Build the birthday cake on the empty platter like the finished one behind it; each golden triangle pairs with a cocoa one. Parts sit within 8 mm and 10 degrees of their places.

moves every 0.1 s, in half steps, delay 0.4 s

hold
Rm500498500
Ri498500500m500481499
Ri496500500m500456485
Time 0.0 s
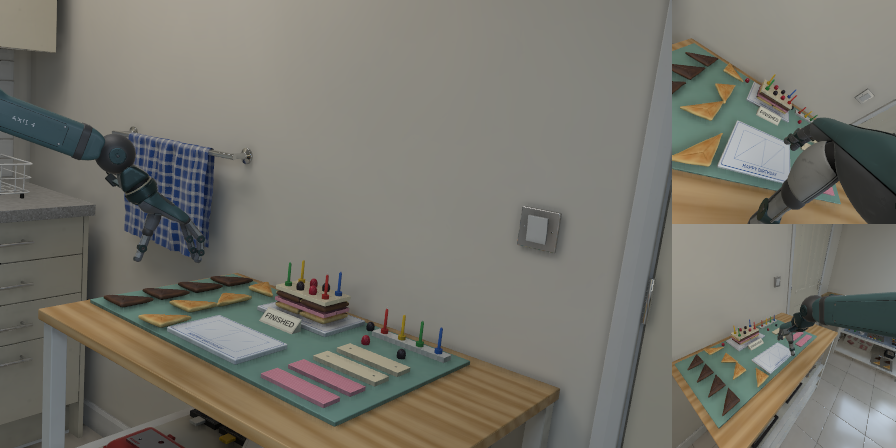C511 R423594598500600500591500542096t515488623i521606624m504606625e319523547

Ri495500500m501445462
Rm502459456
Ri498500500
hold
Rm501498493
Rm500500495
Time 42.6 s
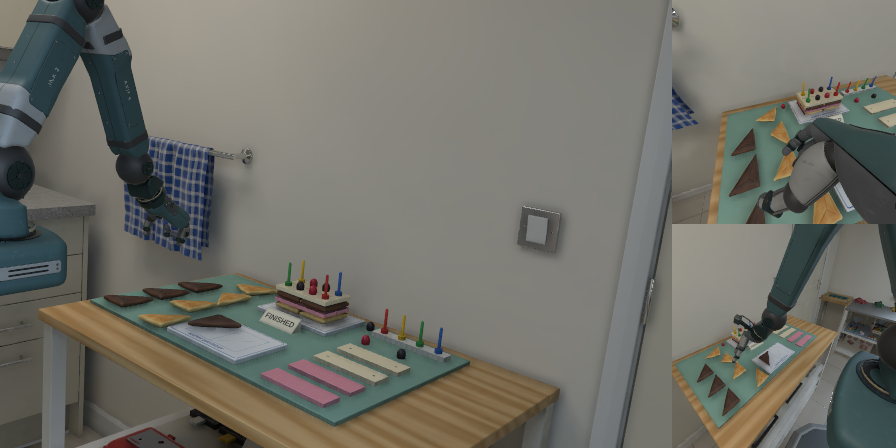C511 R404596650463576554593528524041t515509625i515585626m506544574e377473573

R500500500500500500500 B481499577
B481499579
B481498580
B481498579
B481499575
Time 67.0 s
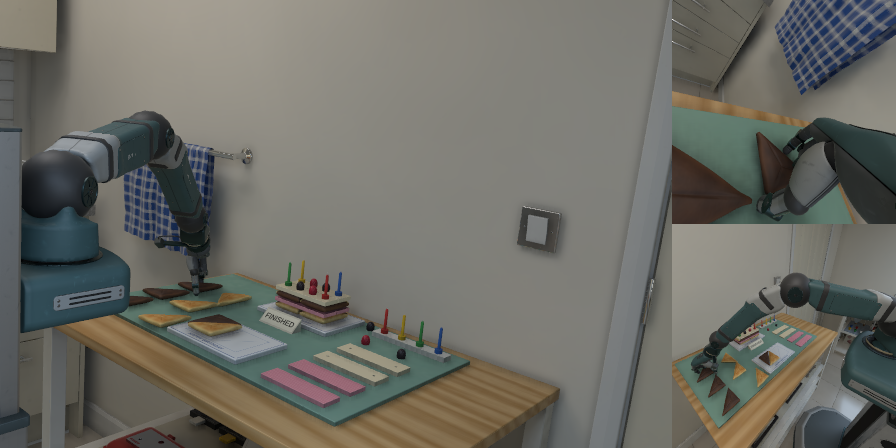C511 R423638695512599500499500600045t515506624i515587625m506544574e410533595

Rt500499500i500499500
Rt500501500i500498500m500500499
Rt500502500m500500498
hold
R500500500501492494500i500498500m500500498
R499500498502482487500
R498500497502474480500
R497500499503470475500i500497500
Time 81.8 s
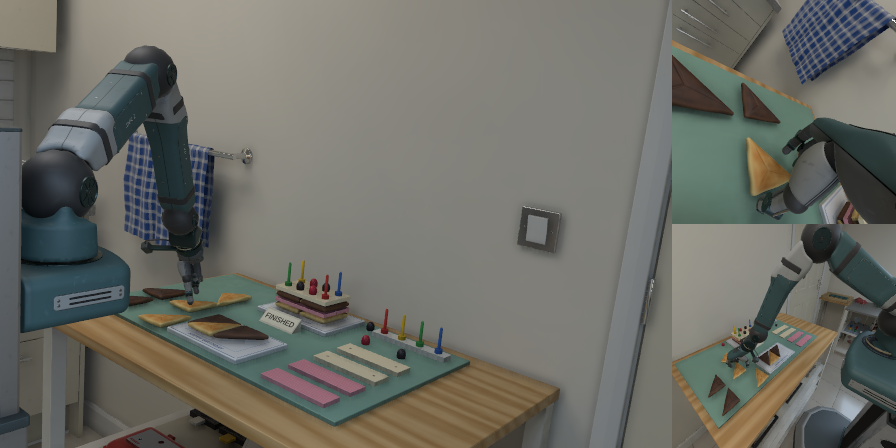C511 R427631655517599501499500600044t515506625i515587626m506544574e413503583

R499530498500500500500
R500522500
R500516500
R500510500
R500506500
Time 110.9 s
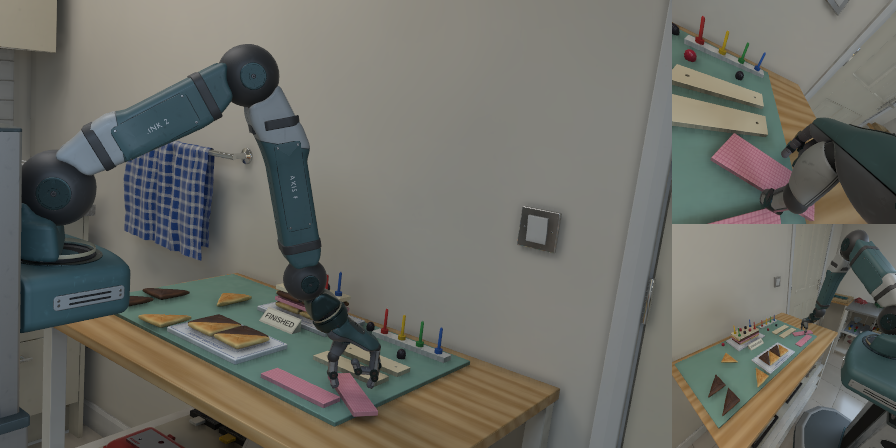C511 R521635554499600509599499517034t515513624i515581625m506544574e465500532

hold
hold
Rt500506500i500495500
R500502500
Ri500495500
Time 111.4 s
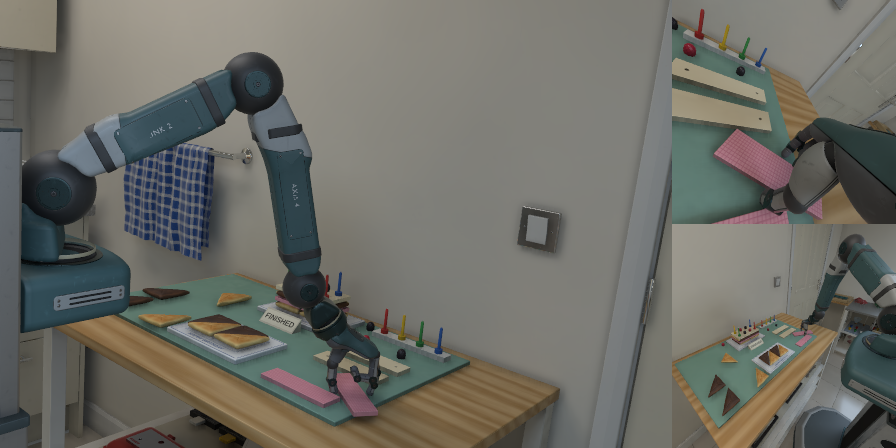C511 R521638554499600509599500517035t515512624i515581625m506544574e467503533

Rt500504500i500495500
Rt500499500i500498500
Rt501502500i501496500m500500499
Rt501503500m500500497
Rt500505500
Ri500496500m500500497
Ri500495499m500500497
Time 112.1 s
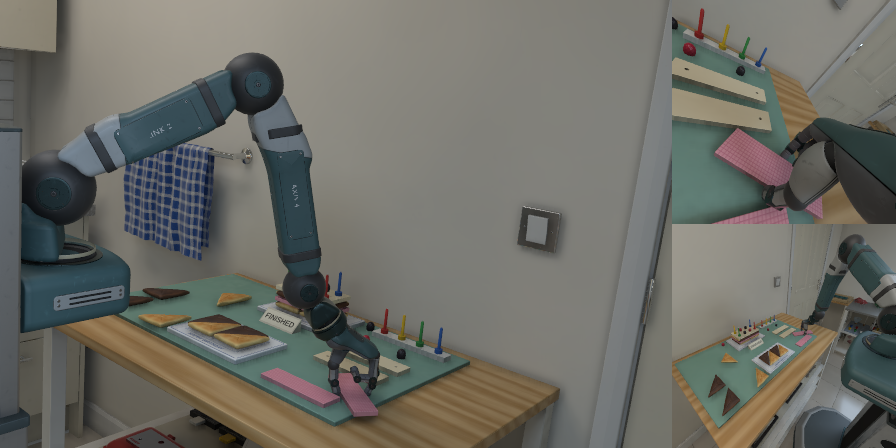C511 R521638554499600509599500517028t515517624i515576625m506544574e467503533

Rt500505499m500500497
hold
hold
R500488500
R497476502
R477468516502496499500
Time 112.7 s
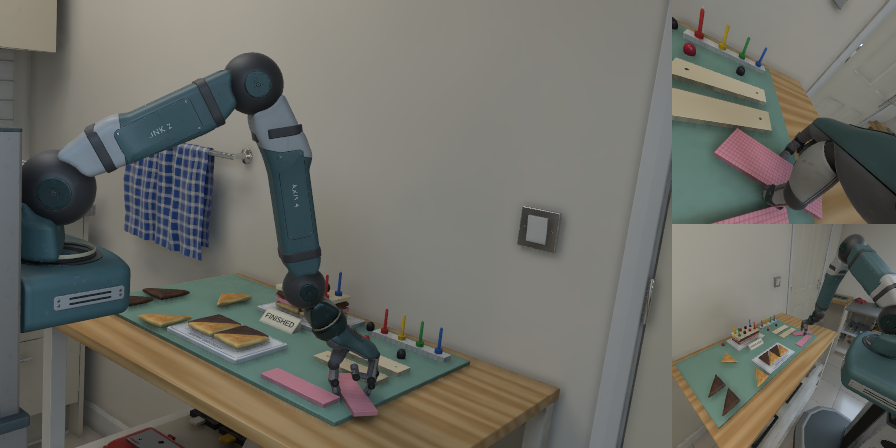C511 R521638554499600509599500517027t515518624i515575625m506544569e467503533

R454466533503494501500
R436470549503490501500
R425478558503486501500
R418484562504484502500
R417486563504484502500
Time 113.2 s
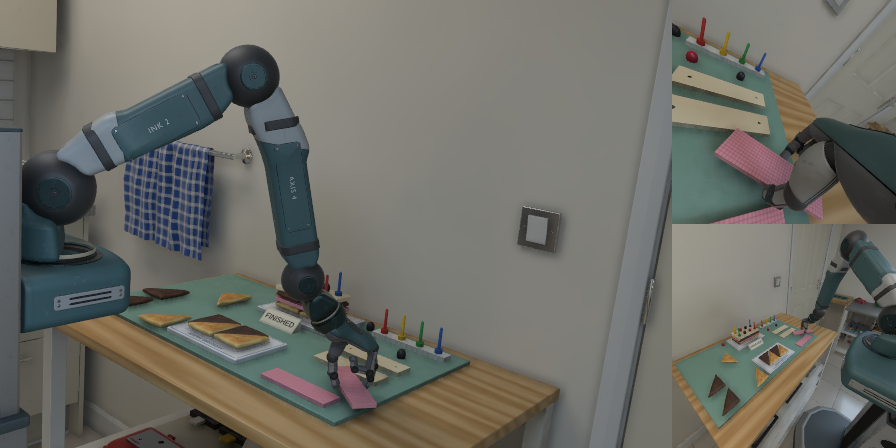C511 R518633556499600510598499518026t515518624i515575625m506544568e462497534

R415484564504482502500
R418486565506482501500
R416488566506482501500
R416488566504480502500
R416488566504478502500
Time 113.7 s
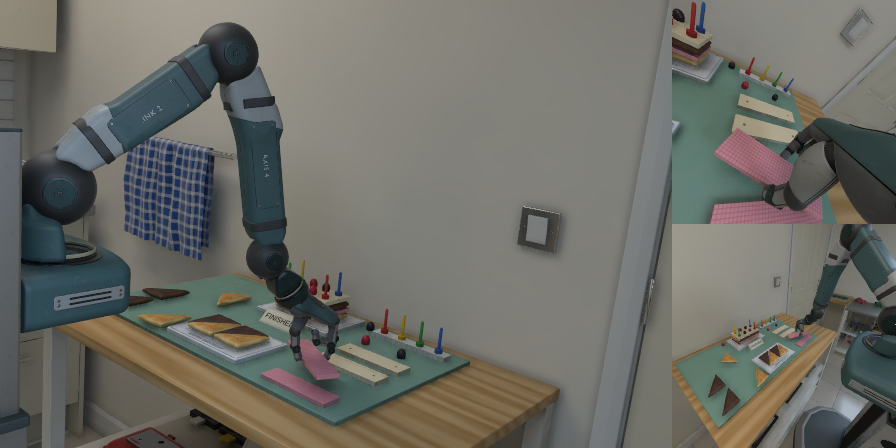C511 R497628571497599512595499531026t515518624i515575625m506544568e452490543

R416490566504478502500
R414490567505478504500
R415492564505478504500
R420492561504480502500
R430496555502482503500
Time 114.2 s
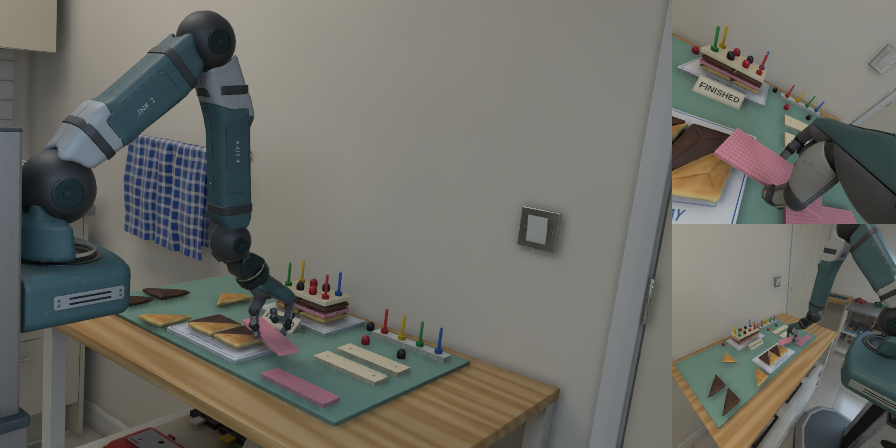C511 R475624588493599515587499549026t515518624i515575625m506544568e441486552

R443500542502486503500
R459504530502490503500
R477504516
hold
hold
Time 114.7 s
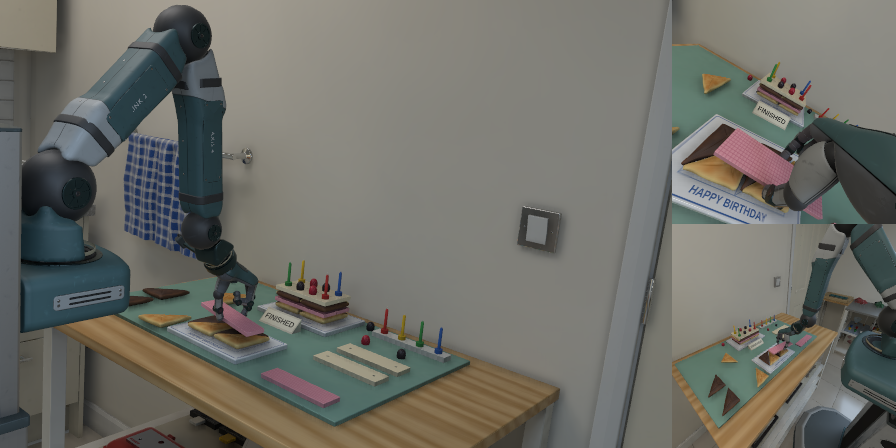C511 R455623603488598516577500564026t515518624i515575625m506544568e430485560

hold
R498510501499498498500
R498522501499496498500
R501526502499496498500
R500522500
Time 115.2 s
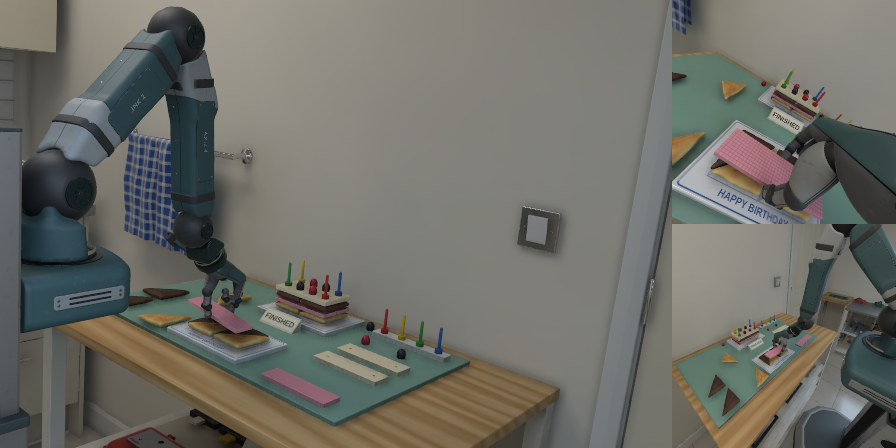C511 R451623605486598516575500566026t515518624i515575625m506544568e429486561

R499518498
R500514500
R502508499
R502504499
R500502500
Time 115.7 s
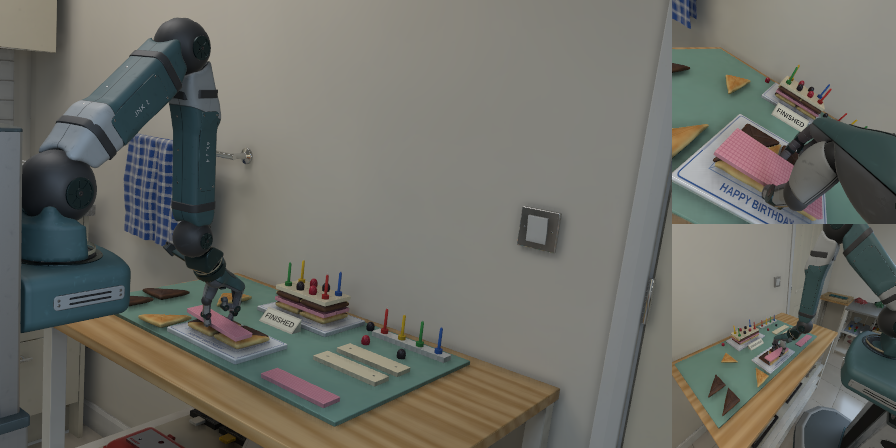C511 R450628606487598515574499568026t515518624i515575625m506544568e431490565

hold
hold
hold
Rt500502500i500498500
Rt501500500i500499500
Rt500498500i500502500
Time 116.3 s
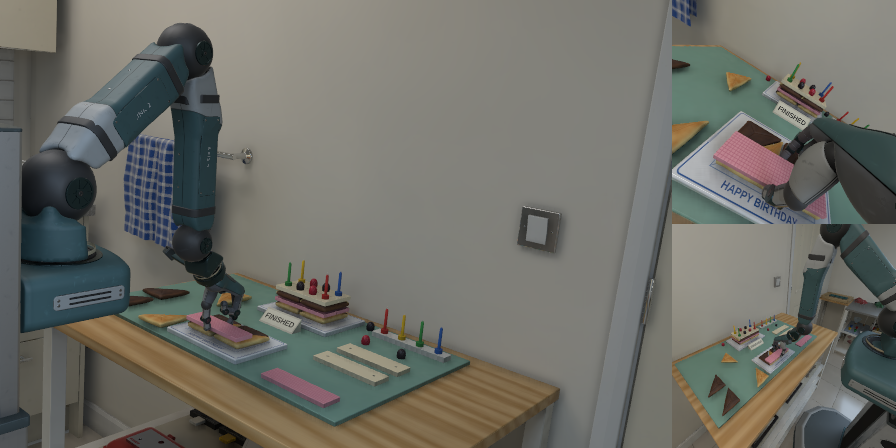C511 R450630606487598515574499568026t515518624i515575625m506544568e432492566

Rt500496500i500504500
hold
Rm500500501
Rm500500503
Ri500501500m500500504
R500498500m500500504
R500490500m500500503
R500484500
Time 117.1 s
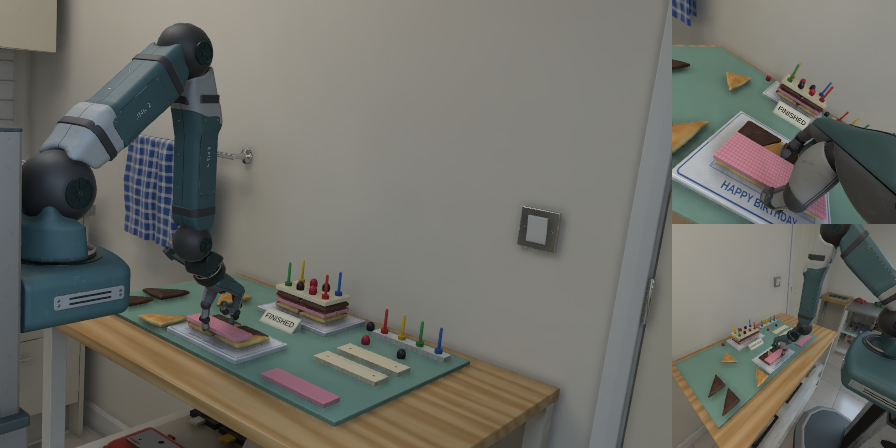C511 R450630606487598515574499568032t515514624i515579625m506544568e432492566

R502480499
R501480497
R500484500
R500490500
R500496500
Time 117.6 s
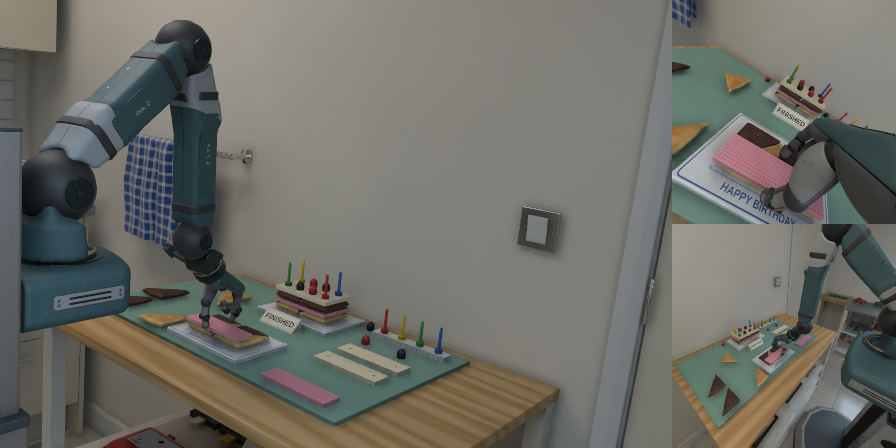C511 R450628606487598515574499568033t515514624i515580625m506543574e431489564

R500498500
hold
hold
R512498485498500497500t500498500i500502500
R526496470495498491500
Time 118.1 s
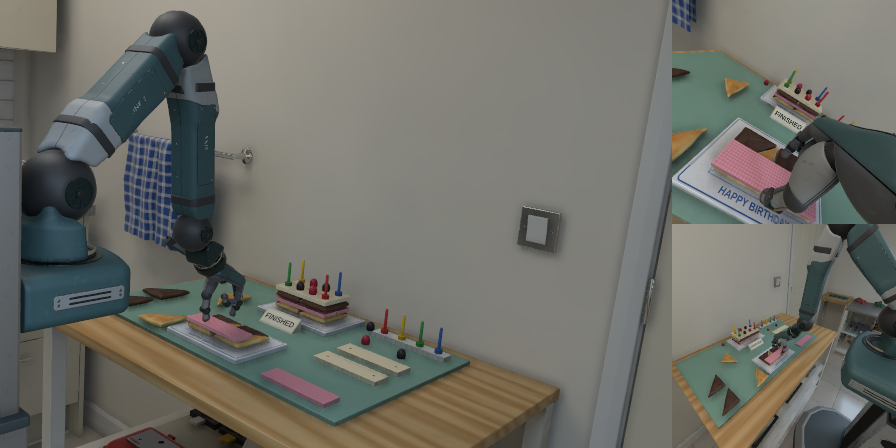C511 R450625606487598515574500568033t515514624i515580625m506543574e430487562

R543498452493498488500t500498500
R557504439490496483500
R568508428486496481500
R575510419483496480500
R577512415483496480500
R579514414480496479500
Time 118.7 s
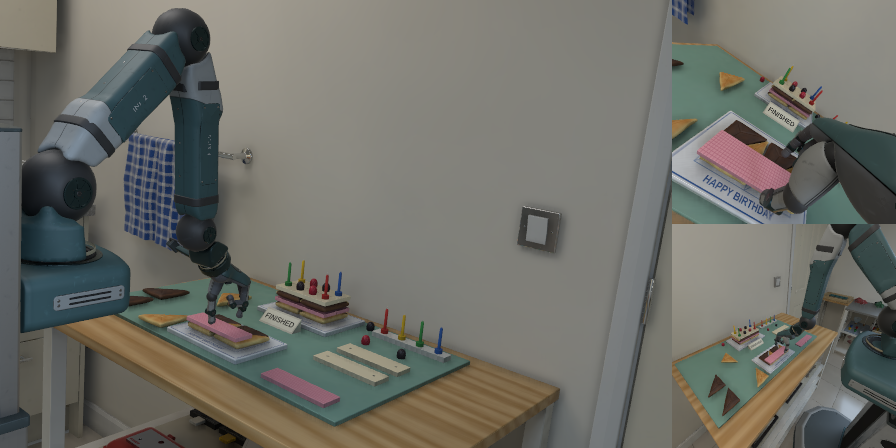C511 R456624600492599512573498568035t515512624i515582625m506543574e433486559

R579514414479496480500
R577516415480496482500
R574516422481496484500
R565518430480496486500
R550516444485498491500
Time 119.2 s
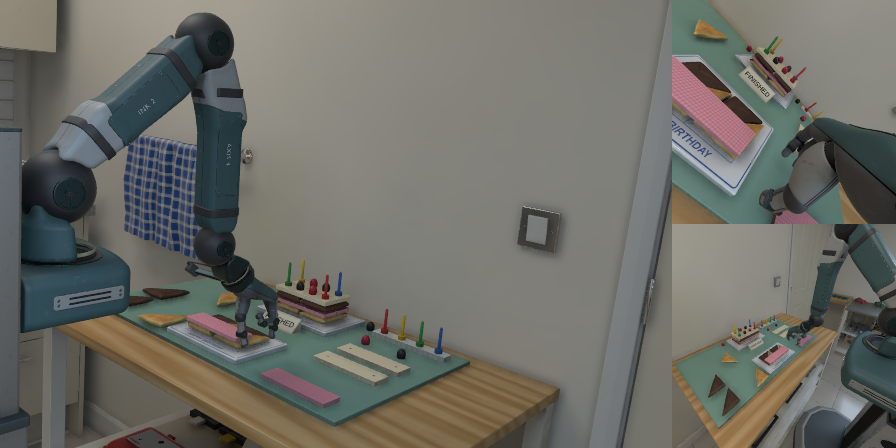C511 R478628576512599495569495572036t515512624i515582625m506543574e447489548

R534514460490498495500
R520508479
R506504491499500498500
R501500497
hold
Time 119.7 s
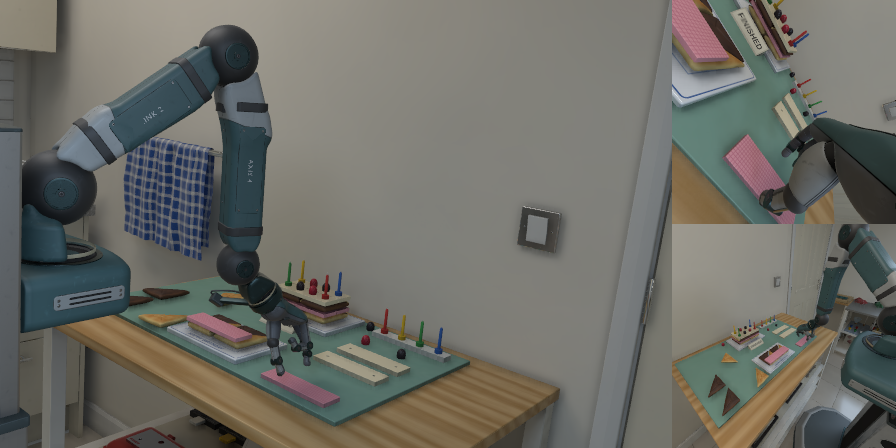C511 R495632559524595480566499575036t515512624i515582625m506543574e457494541

hold
hold
R499512498
R499522498
R500522500
R500518500
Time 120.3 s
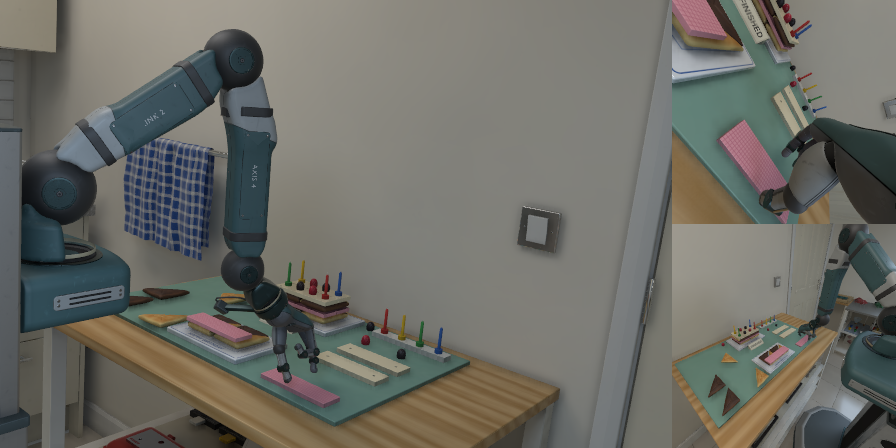C511 R496633557526594478566499575036t515512624i515582625m506543574e457494540

R500512500
R500510500
hold
hold
Rt500506500i500495500
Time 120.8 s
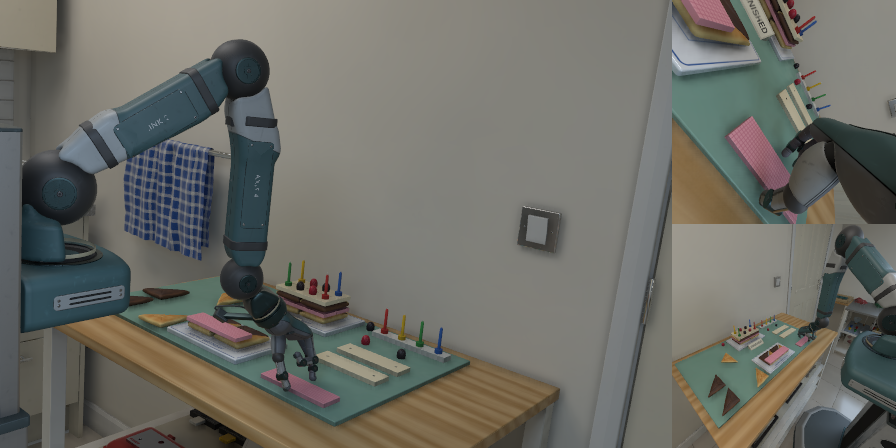C511 R496637557526594478566499575036t515512624i515582625m506543574e461499541

hold
Ri500495500
Rt500504500i500495500
Rt500504500i500495500
Ri500495500
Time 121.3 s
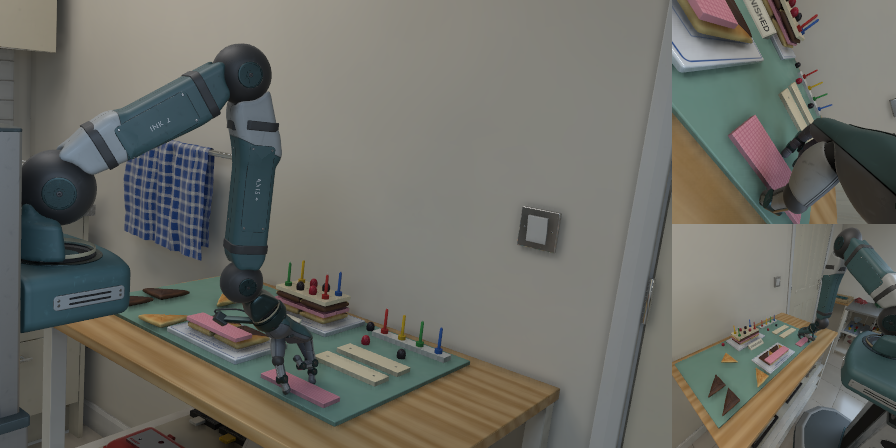C511 R496638557525594478566500575033t515513624i515579625m506543574e461499542

Rt501501500i501498500
Rt501504500i501496500m500500498
Ri501496499m500500497
Rt501505499i501495499m500500497
Rt501505499m500500497
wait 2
R502500499506508506500
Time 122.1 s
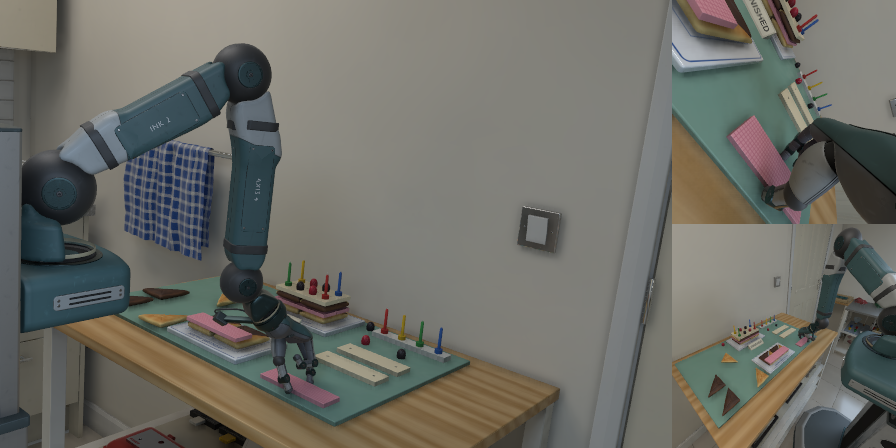C511 R496638557526594478566499575027t515517624i515574625m506543571e461499542

R503500498512520512500i500496500m500500499
R505500497518530517500
R507500496523538519500
R506502494528544518500
R506502494529548517500
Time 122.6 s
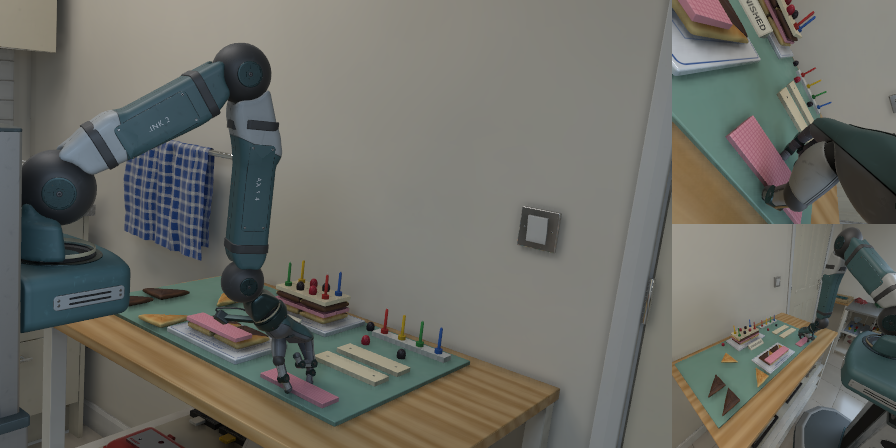C511 R496638557522595480570499572027t515517624i516574625m506543569e461499541

R503502493530548514500
R502502492531548512500
R501502490531546509500
R501500490529542506500
R500500493525534503500
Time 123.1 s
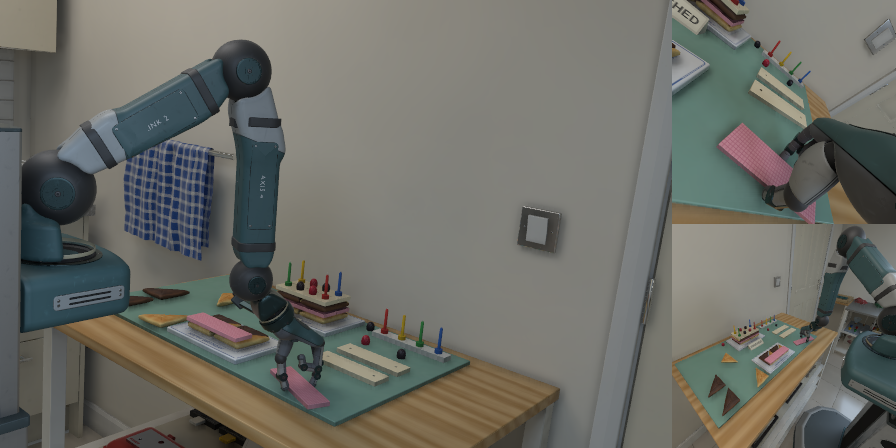C511 R497638557500600502594499535027t514517624i515574626m506544568e462498538

R500500496519526500500
R501488497512514500500
R497474502503502501500
R484460524497490502500
R472452550495480503500
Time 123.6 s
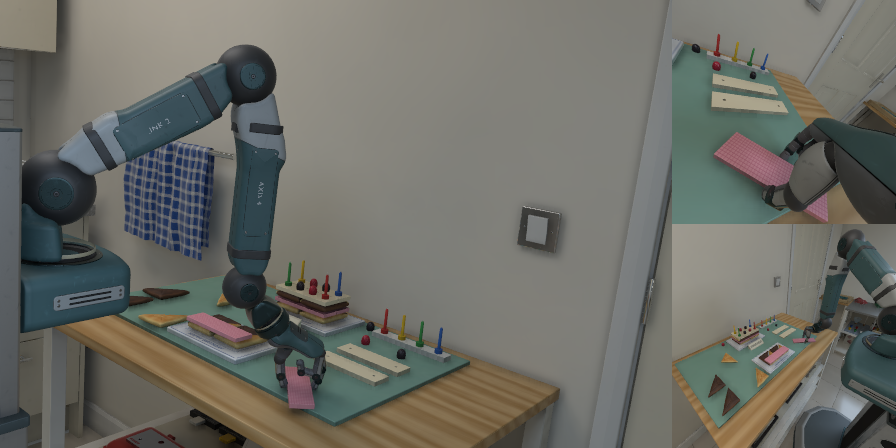C511 R497638556500596527600500501027t515517624i515574626m506544568e464500537

R459458575491470505500
R448470591488464507500
R443478598488460507500
R441484602488460507500
R439488603488460507500
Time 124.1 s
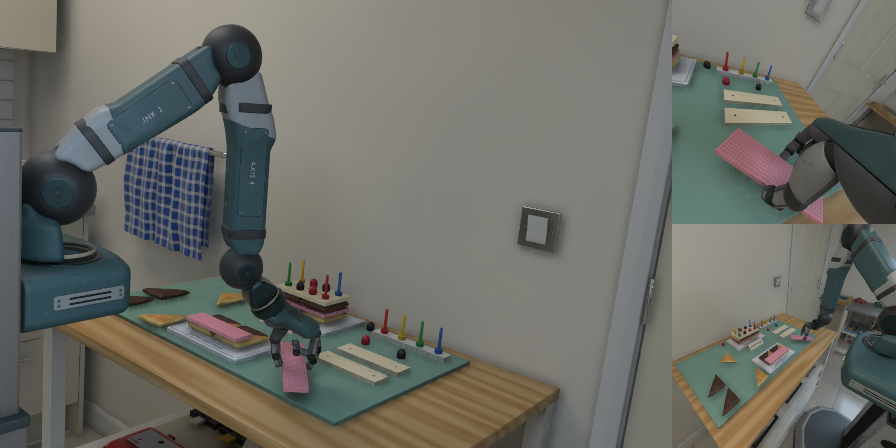C511 R492629563496597526600501509027t515517624i515574626m506544568e457493538

R439490603487460506500
R437492604489458505500
R437494604489460505500
R440496598489464505500
R446500585490470504500
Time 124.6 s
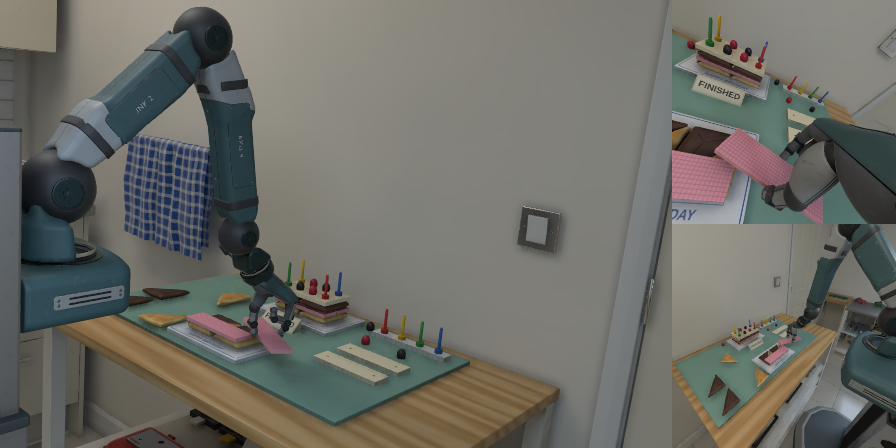C511 R477624588483598510589511544027t515517624i515574626m506544568e443486549

R456504567492476502500
R468506548494484501500
R482504525498492501500
R492502510
hold
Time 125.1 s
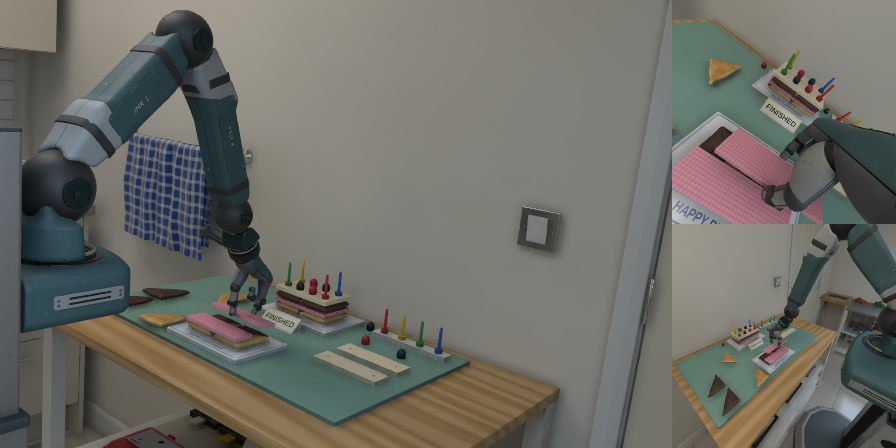C511 R461624612480598492569520570027t515517624i515574626m506544568e432488562

hold
R502508499501502502500
R504516500501506502500
R504520500
R502518499
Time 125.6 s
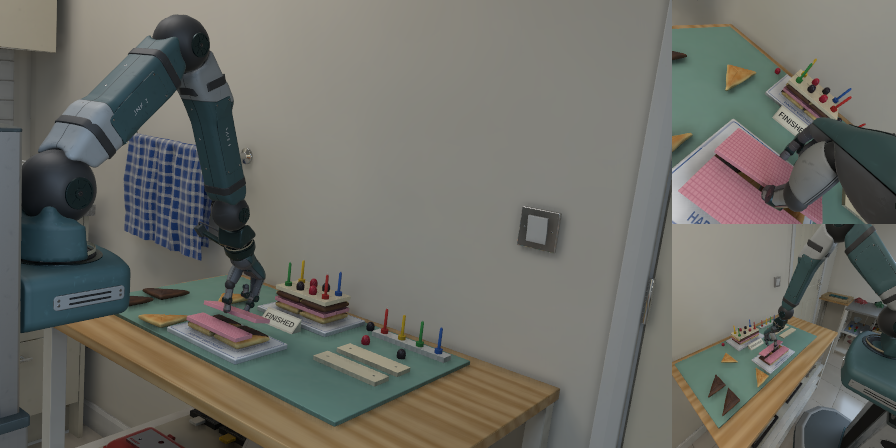C511 R459624616479597490566521572027t515517624i515574626m506544568e431489563

R500512500
R500508500
R500506500
R500504500
R500502500
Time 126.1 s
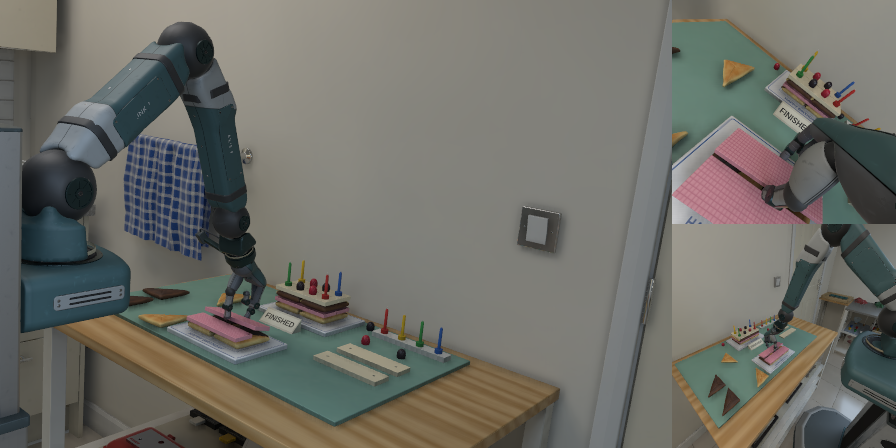C511 R459628615478597491568521570027t515517624i515574626m506544568e433491565

hold
hold
Rt500502500i500498500
Rt500501500i500499500
Rt500498500i500502500
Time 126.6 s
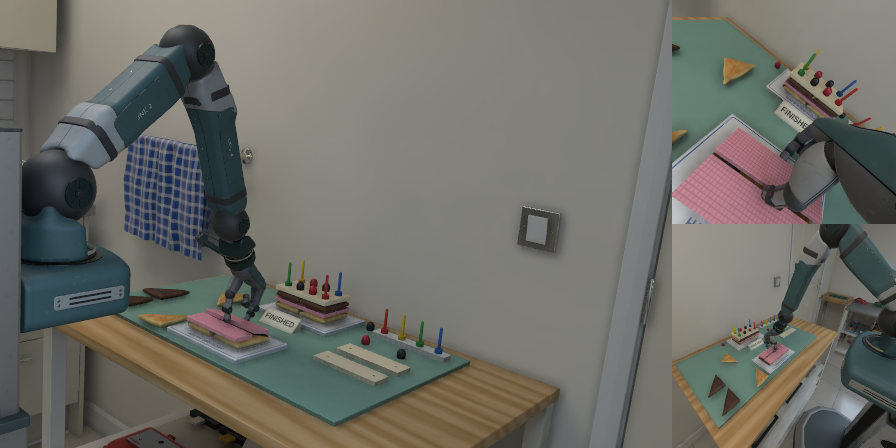C511 R459630616478597491568521570027t515517624i515574626m506544568e433493566

Rt500496500i500504500
Rt500496500i500504500
Rt500498500i500504500m500500501
Rm500500503
Rm500500504
R500498500m500500504
R500492500m500500503
R499484498
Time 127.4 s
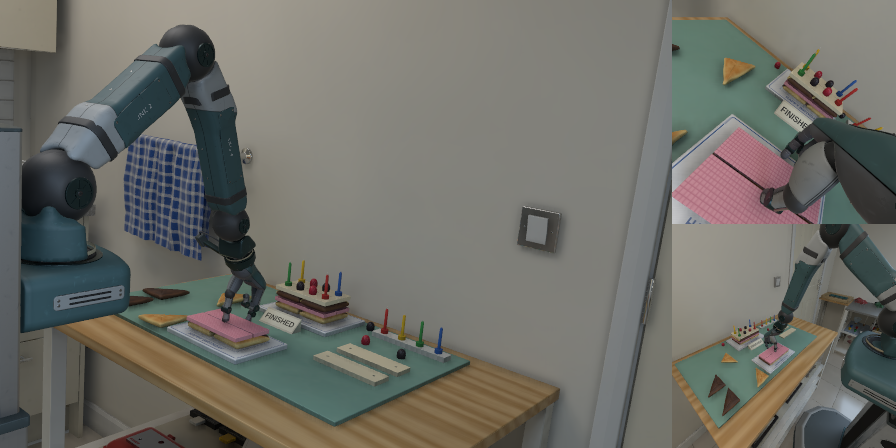C511 R459630616478597491568521570033t515513624i515579626m506543569e433493566

R499480498
R500480500
R500484500
R500490500
R500494500
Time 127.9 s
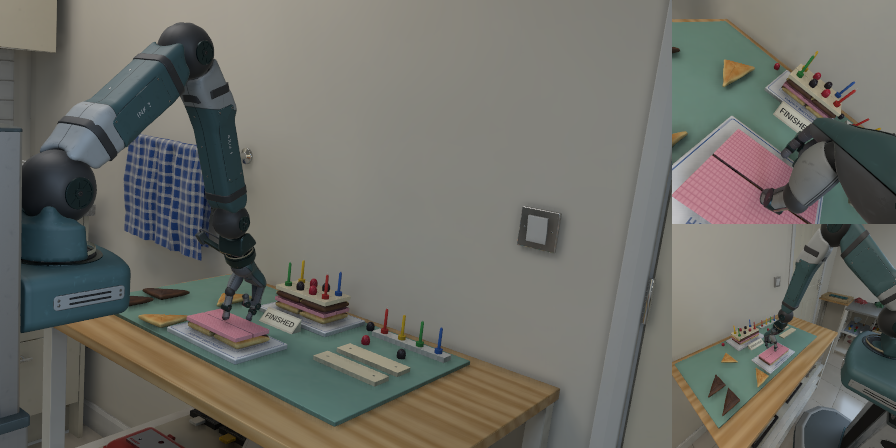C511 R459628616478597492568521570034t515513624i515580626m506543574e433491565

hold
hold
hold
R484496508502494499500t500493500i500507499
R463492520502488496500
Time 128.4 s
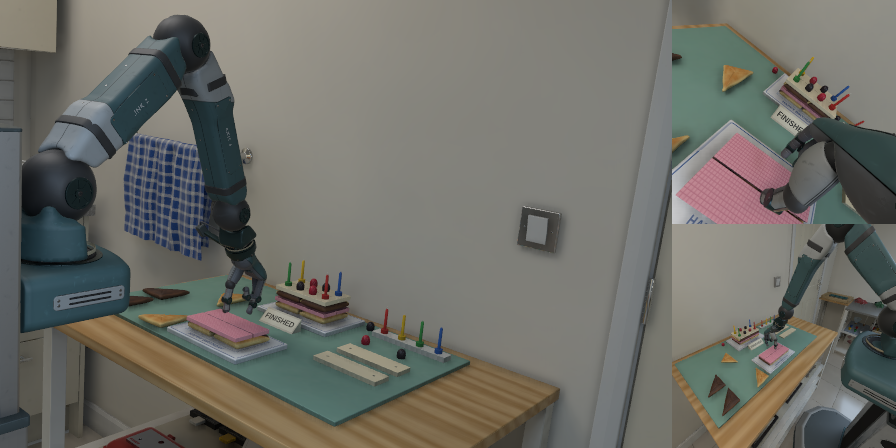C511 R459624615478597492568521570034t515513624i515580626m506543574e431489563

R440492532504480495500i500506500
R420494542504474495500
R404496550506470494500
R394500556506466494500
R387502557506464494500
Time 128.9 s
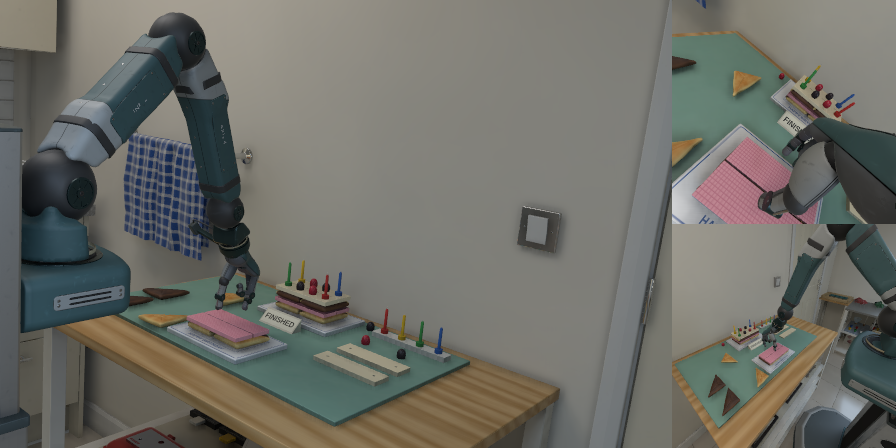C511 R454623618481598492564519575042t515508624i515586625m506543574e429488564

R388504559509466495500
R387506557509468495500
R387508557509468495500
R386512556509468495500
R389514556509470495500
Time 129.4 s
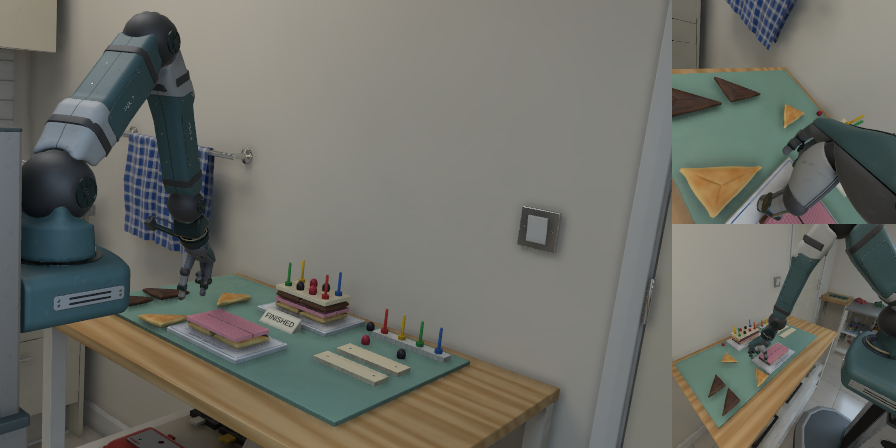C511 R428623632489599492539512591044t515506624i515588626m506543574e416488570

R398518551508474498500
R410522544508478498500
R434526531506482499500
R458526519504490500500
R477516509503496501500
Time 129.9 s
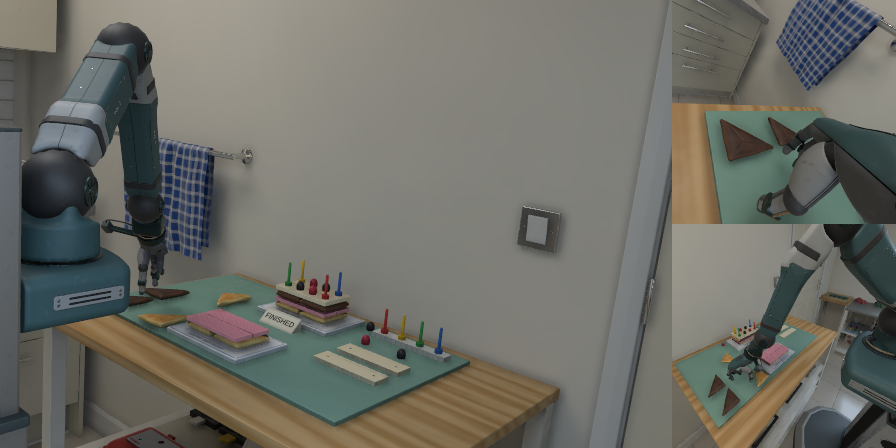C511 R400626647496600497510504599044t515506624i515588626m506543574e402494578

R490506504
hold
hold
R502512499
R502524499
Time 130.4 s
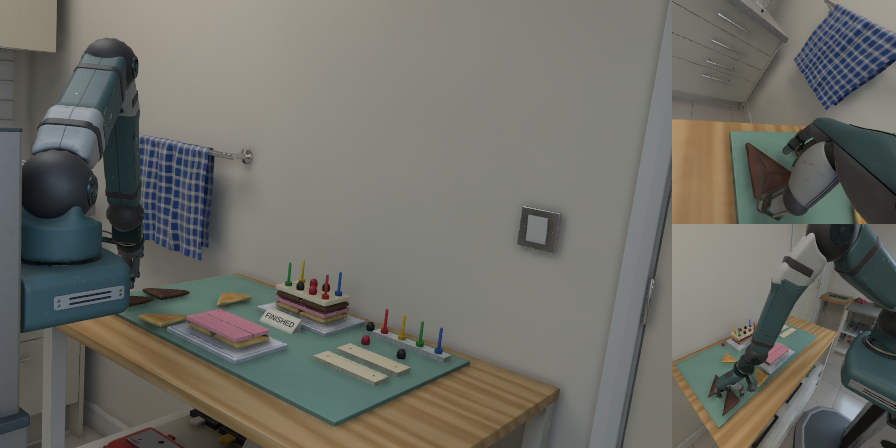C511 R387631653497600500499500600044t515506624i515588626m506543574e394501583

R500526500
R500520500
R500514500
R502510499
hold
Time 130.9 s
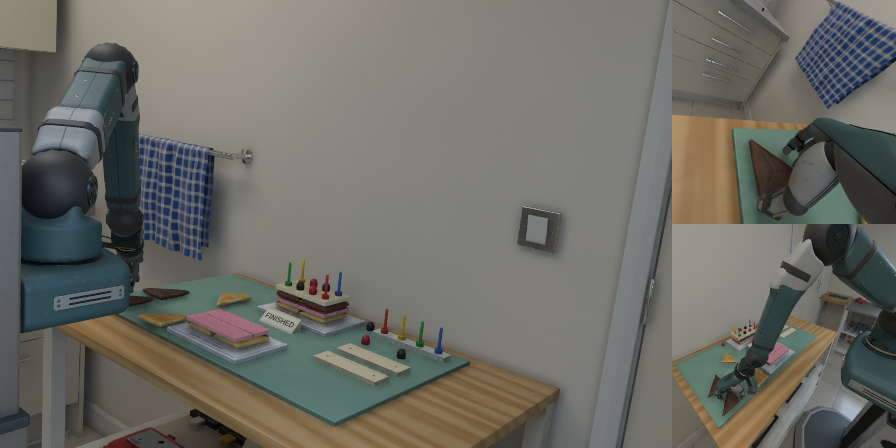C511 R387636653497600500499500600044t515506624i515588626m506543574e394504585

hold
R500500500
hold
Rt500507500i500496500
hold
Ri500496500
Rt500504500i500496500
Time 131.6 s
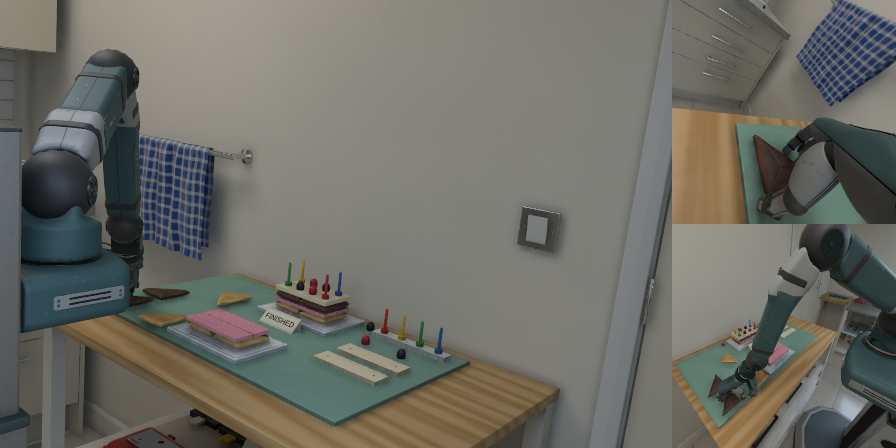C511 R387638653497600500500500600044t515506624i515588626m506543574e394506586

Rt500503500i500496500
Rt500503500i500495500
Rt500501500i500499500
Rm500500498
hold
Rt501502500i501498500m500500498
hold
Rm500500499
Rt500502500
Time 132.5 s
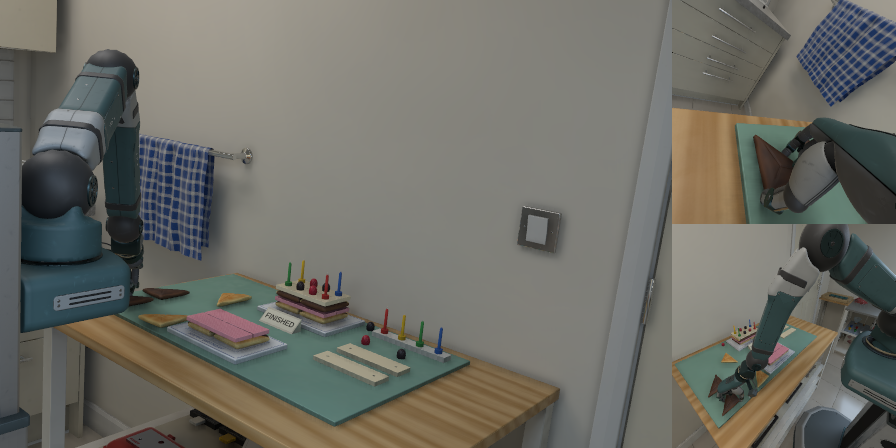C511 R387638653497600500500500600034t515513624i515582626m506543573e394506586

R500500500500498500500i500498500
R500500500500490493500
R498500501501480486500
R497498499502470480500
R496500498505464474500
R496500498508458471500
R496502498509456469500
R496502498513458468500
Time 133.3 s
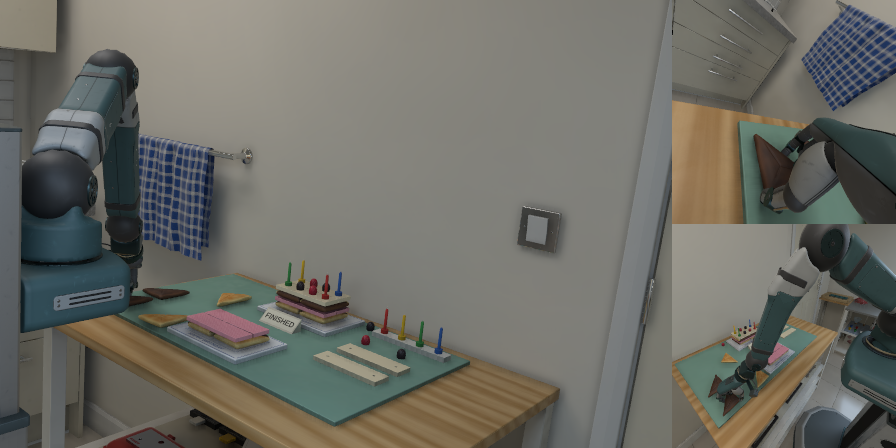C511 R387638653504600501489500599034t515514624i515582626m506543571e394506586

R497502495516460469500
R497502495519462470500
R498502497520466471500
R500504496518474475500t500502500
R500504496515480482500
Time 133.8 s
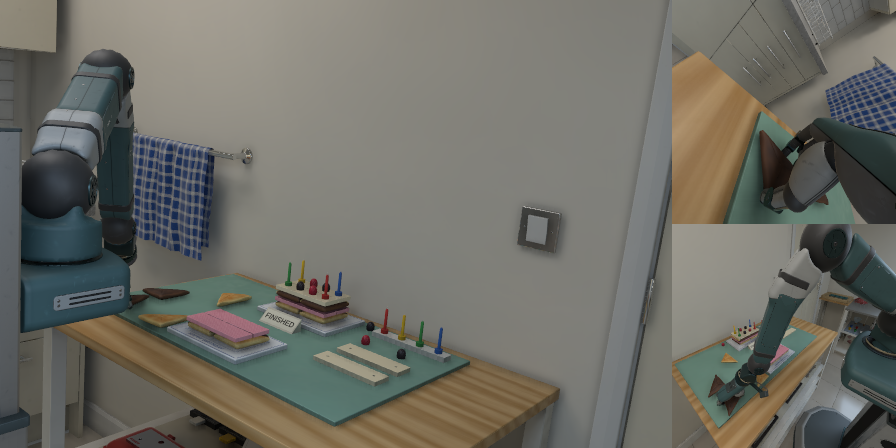C511 R387638653529594517452499588034t515514624i515581626m506543571e391506586

R498502497508490490500i500498500
hold
hold
R503500501500500500500
Rt500501500i500499500
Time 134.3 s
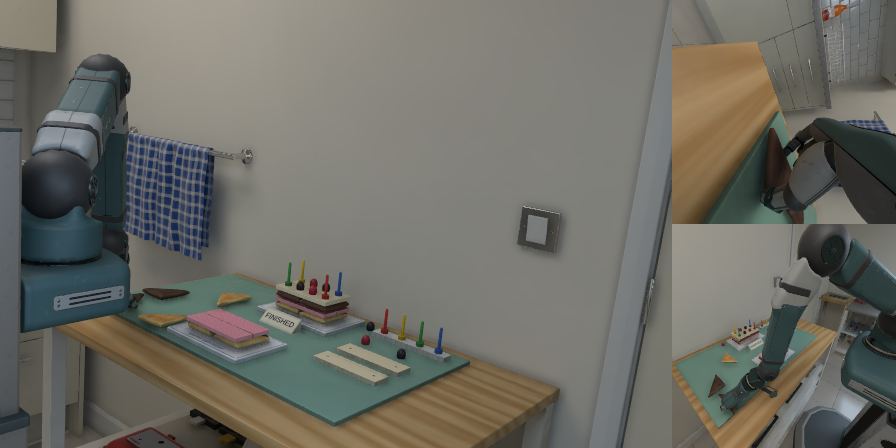C511 R387638653542581540431500572033t515514624i515581626m506543571e390509588

Rt500499500i500501500
Rt500498500i500502500
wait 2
Rt500498500m500500501
Rm500500502
hold
Rm500500502
hold
Rt500505500i500496500
R501500502498504504500
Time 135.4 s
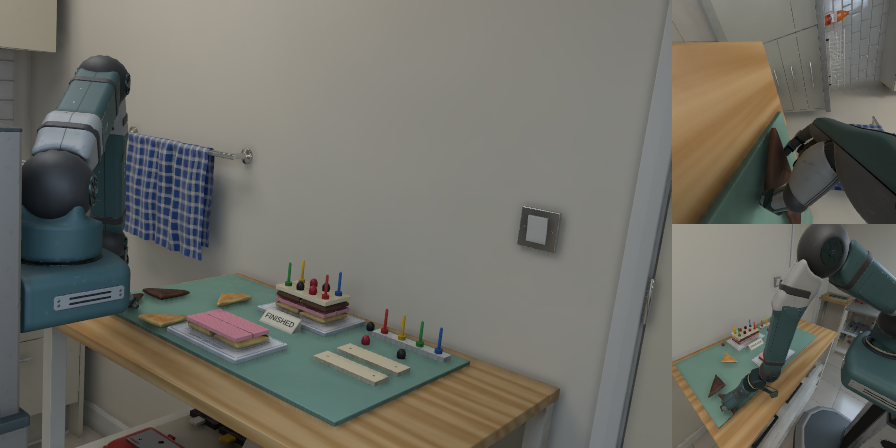C511 R387638653542581541431500572037t515511624i515583626m506543572e390509588

R500500504494508509500i500496500
R500498504t500502500i500498500
Rm500500499
Rm500500498
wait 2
R500488500
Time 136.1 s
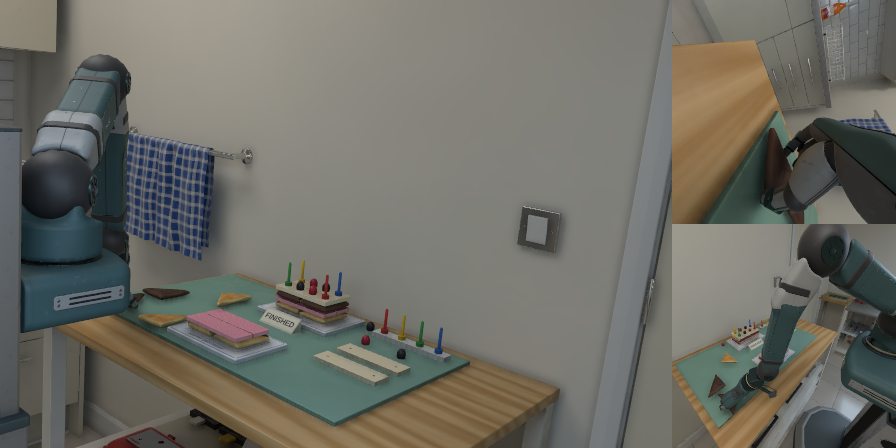C511 R387638654541584537434500575034t515513624i515581626m506543574e390508587

R505476497500502500500
R527468479500506500500
R550464460500510500500
R570468445500514500500m500500499
R583476437500516500500
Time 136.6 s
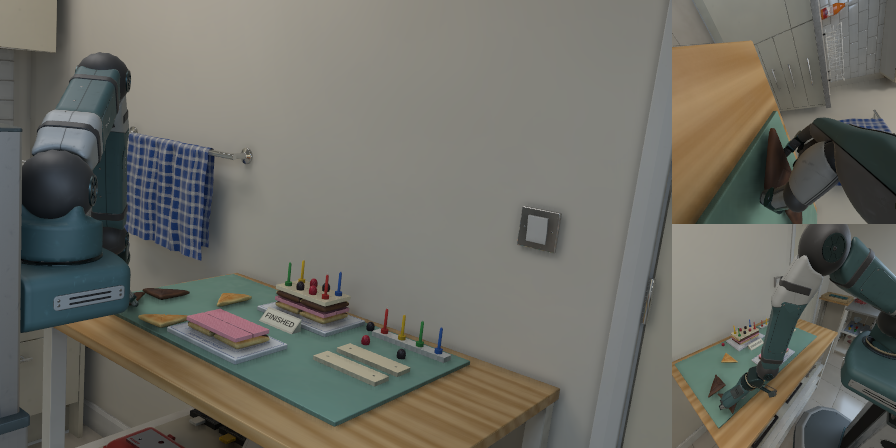C511 R388636654541584537434499575034t515513624i515581626m506543572e391506586

R588482434499518498500
R588484434499520498500
R588484434500522500500
R590484433500524500500
R591486435499524498500
